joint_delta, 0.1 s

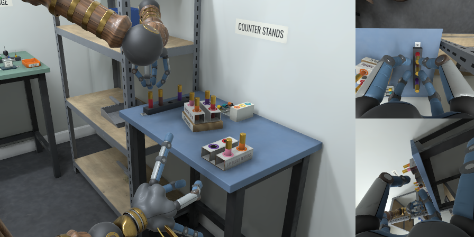R joints 93 22 -133 90 -21 19 -76, 602 60 819, 65 76 0, -70 60 -37, 40, tips 0 -30 179, 146 0 158, 0 30 179, -146 0 157. L joints -14 62 93 114 -62 -99 -105, 453 598 934, 0 -1 -100, -99 12 -1, 36, tips 0 28 179, 28 0 179, 0 -28 179, -28 0 179. Torso joints 411. Base. Camera 591 -729 1366, -2 91 -40, 100 3 0

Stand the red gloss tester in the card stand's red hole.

R500500500500500500500501t500501500i499500500m500500500r501500500 L507494502497507504496501t500500500i501500501m500500501r500500500 B500500500
